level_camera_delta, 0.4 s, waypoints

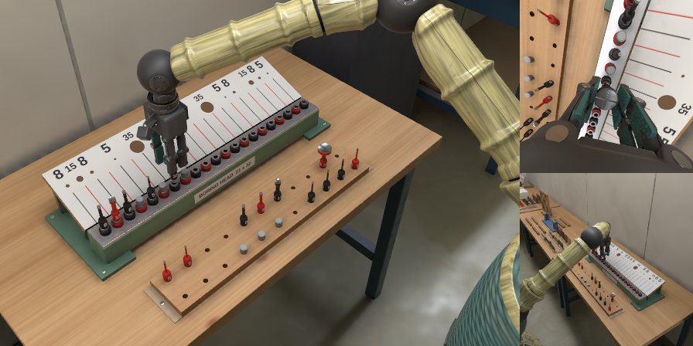R -197 871 928, -1 100 0, -70 0 72, 32. Base. Camera 1043, 0 70 71, 100 0 0

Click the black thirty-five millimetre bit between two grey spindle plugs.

R500509500500500500468 B500500500
